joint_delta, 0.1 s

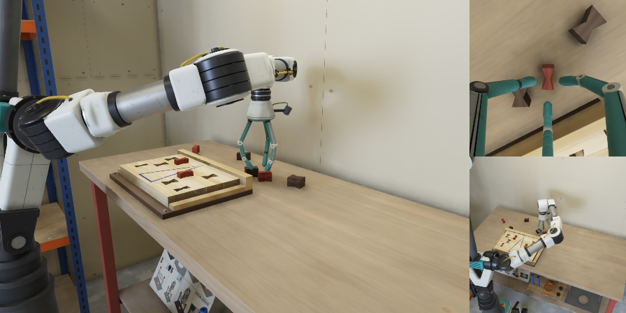R joints 130 54 -116 81 -74 90 4, 624 -334 901, 0 0 -100, -95 -32 0, 43, tips 0 -28 200, 24 14 200, -25 14 199. Torso joints 197. Base. Camera -182 -1017 1215, 69 68 -26, 70 -71 -2

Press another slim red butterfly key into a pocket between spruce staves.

R484504498507493483508492t500505500i495497500m504498500 B500500500
